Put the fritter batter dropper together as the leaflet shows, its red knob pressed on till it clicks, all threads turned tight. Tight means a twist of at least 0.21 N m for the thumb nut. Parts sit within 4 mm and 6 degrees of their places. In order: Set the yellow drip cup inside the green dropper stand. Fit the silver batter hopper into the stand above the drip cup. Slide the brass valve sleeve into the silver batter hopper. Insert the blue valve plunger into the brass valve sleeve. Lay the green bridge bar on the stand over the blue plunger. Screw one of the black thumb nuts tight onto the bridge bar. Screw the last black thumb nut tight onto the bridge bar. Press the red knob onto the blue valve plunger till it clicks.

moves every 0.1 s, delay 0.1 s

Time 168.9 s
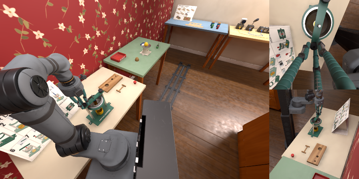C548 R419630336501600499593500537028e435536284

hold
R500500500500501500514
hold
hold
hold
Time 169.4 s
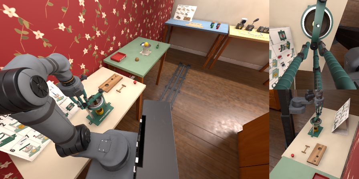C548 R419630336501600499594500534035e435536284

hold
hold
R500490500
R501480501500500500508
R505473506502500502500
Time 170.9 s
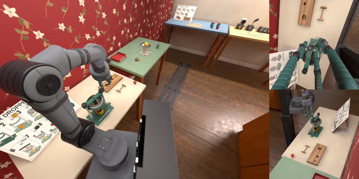C548 R449619372487594532592500539050e440536292

R534520541505500495500
R534521541504500495500
R533523541503500495500
R531525541502499495500
R530526540502499494500
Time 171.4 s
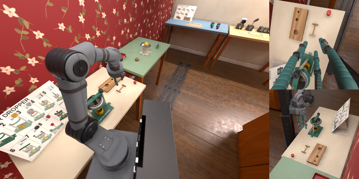C548 R466629392494593537592490539050e450539313

R530528540501500494500
R528529539500500495500
R527530539499500495500e517528542
R527532539499499494500e516530541
R526533539499499494500
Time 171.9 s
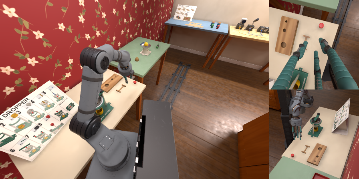C548 R484646415503593536590481540050e460550336

R525533539499500495500
R524533537499500496500
R521532535499499496500
R516526528499499496500
R510518520
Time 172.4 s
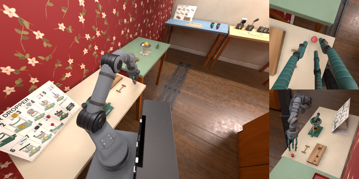C548 R498663434511594532587476542050e470568358

R504509510501500498500
R500503503501500499500
hold
hold
R499502501497500501500
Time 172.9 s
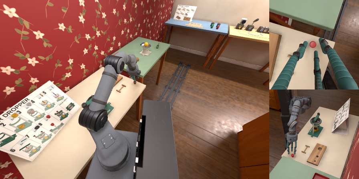C548 R500667437513594532587474542050e472573363

R499504501494500502500
R499507502491500504500
R499510502488500505500
R499511502487499506500
R499511502487499506500
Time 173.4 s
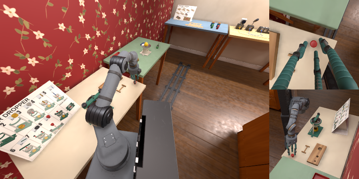C548 R499670438507598516588486546050e477578371

R500511501488500505500
R499513500491500504500
R498515500495500503500
R498514500
R499509500
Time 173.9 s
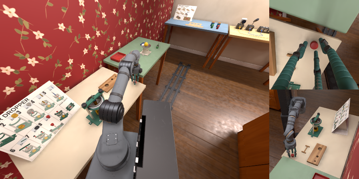C548 R499677438500600500588500547050e486592381

hold
hold
R500500501500500500470
hold
R500500500
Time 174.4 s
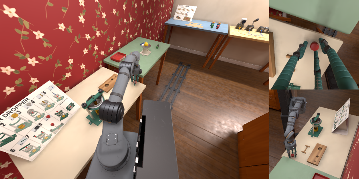C548 R499679438500600500588500547048e487594382

hold
hold
hold
hold
hold
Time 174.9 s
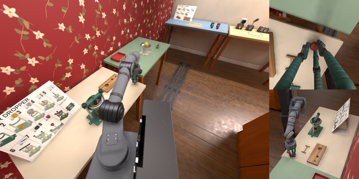C548 R499679438500600500588500547030e487594382

hold
hold
R500493499
R498485497
R490479490501500500500
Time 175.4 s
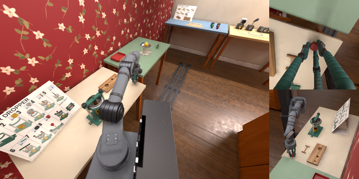C548 R499676438500600500588500547030e486593381

R482477481502500500500
R474473473505500499500
R470471468508500499500
R469469466510500500500
R470469467511500501500
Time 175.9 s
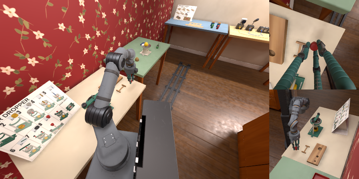C548 R487663426500599512588495547030e474571367

R470469467511500502500
R470469467510500503500
R469469467509499503500
R470469467507499503500
R470469467505499504500
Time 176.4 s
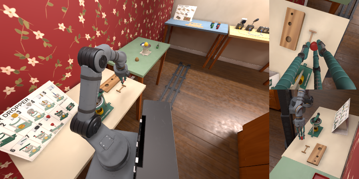C548 R471645408496594533588488545030e458550337

R469469467504499505500
R469470467502499505500
R470470467500499504500
R470470466497499503500
R470471465494499503500
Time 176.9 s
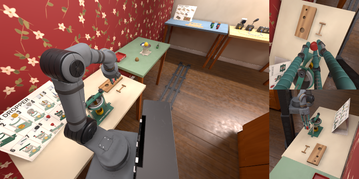C548 R456630392489591539589491545030e447539312

R470472463492499502500
R470474461489499501500
R470479459485499498500
R471485458483500496500
R473494458483500494500
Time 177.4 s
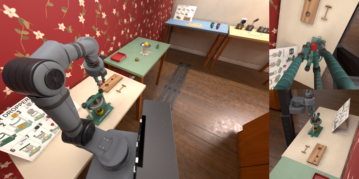C548 R439615369489597522588499547030e440536295

R476501460484500493500
R482506468487500493500
R488507478491500495500
R494505489
R498502496
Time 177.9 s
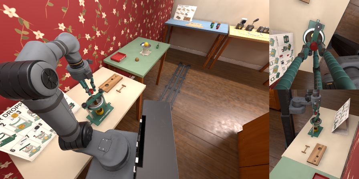C548 R429616352500600501588499547030e437536293

hold
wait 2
R500501501
R499503501499500500500
R499504501499500501500
R499505501
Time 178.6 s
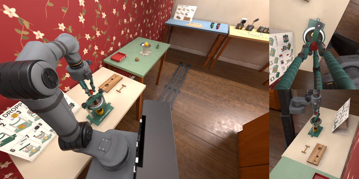C548 R429617352500600500588500547030e436536294

R499505501
R499505500
R500505500
R500505500
R500505500
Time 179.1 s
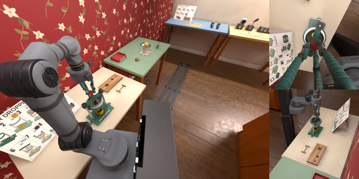C548 R428619352499600500588501547030e436537294

R500505500
R500504500
hold
hold
hold
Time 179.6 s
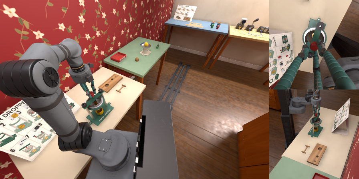C548 R428622352499600500588501547030e436537294

R500501500
R500503500
R500505500
R500505500
R500507500
R499509500
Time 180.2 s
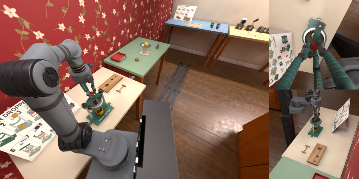C548 R428622352499600500588501547030e436537295

R499511500499500500500
R500512500
R500513500
R500514500
R499515500
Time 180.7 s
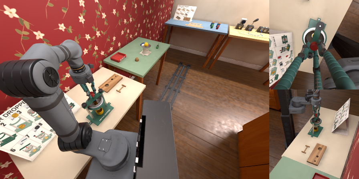C547 R428622353499600500588501547030e436537295

R499516501
R499501501499500500500
hold
hold
hold
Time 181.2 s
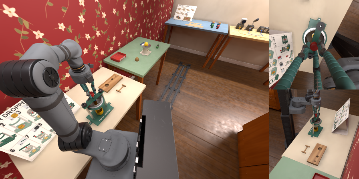C548 R428622352499600500588501547030e436537294

hold
hold
R500495500
R500491500
R500492500
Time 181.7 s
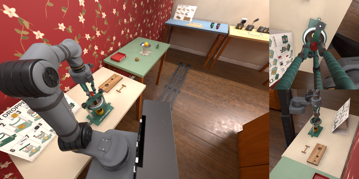C548 R428621352499600500588501547030e436537294

R500495500
R501497500499500500500
hold
hold
hold
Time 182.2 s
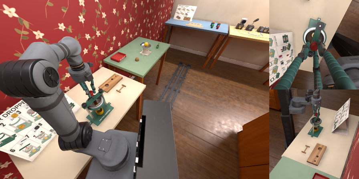C548 R428620352499600499588502547030e436537294

R501501500
R501504500
R500507499
R500507500500500500513
R500504500
hold
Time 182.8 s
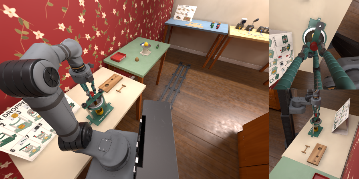C548 R428622352498600499588502547030e436537295

hold
hold
hold
hold
hold
R500491500
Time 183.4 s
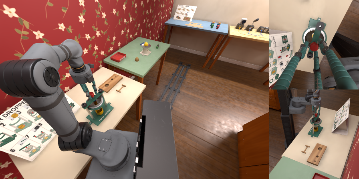C548 R428622352498600499588502547043e436537295

R500482500500500500537
R500480500502500501500
R500482500504500502500
R499482501509500503500
R499481501513500504500
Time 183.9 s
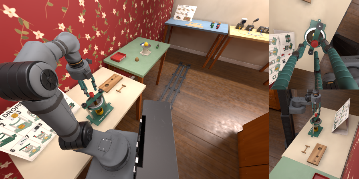C548 R428613352496600504588501547057e437536292

R500478501516500503500
R500476502517501501500
R500481502514501499500
R500488501509500498500e497500478
R500495501505500499500
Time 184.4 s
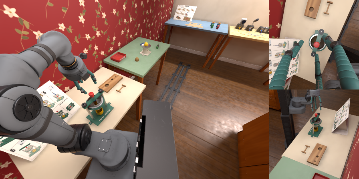C548 R428603353494595531588491546080e438536273

hold
hold
hold
hold
hold
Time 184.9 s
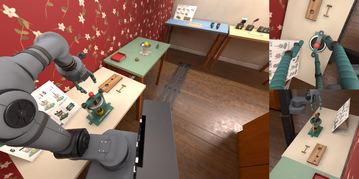C548 R428602353494594534588489546080e437536269

hold
hold
hold
hold
hold
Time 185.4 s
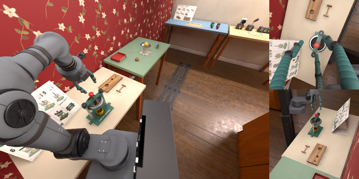C548 R428602353494594534588489546080e437536270

hold
hold
hold
hold
hold
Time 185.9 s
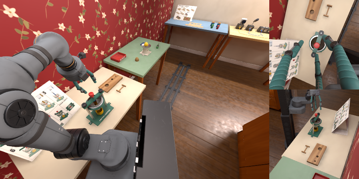C548 R428602353494594534588489546080e437536270

done
